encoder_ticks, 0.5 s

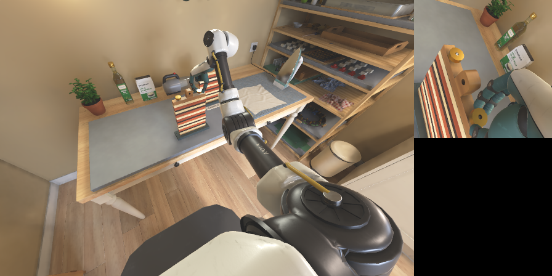R joints 62 19 73 42 -106 -37, 625 -303 294, 0 0 -100, 72 70 0, 20, tips 15 30 124, 24 64 125, 6 64 125, -10 40 61, -21 40 56. Torso joints 340. Base. Head -29 49. Camera 81 -41 666, 55 -31 -78, -48 -88 2
2752,2262,2878,2526,845,1630,20,15,30,124,24,64,125,6,64,125,-10,40,61,-21,40,56,340,0,0,2048,1723,2602

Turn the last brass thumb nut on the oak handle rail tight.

2670,2108,3006,1969,899,2196,5,16,38,122,23,58,124,6,60,123,-10,41,57,-21,40,53,340,0,0,2048,1724,2602
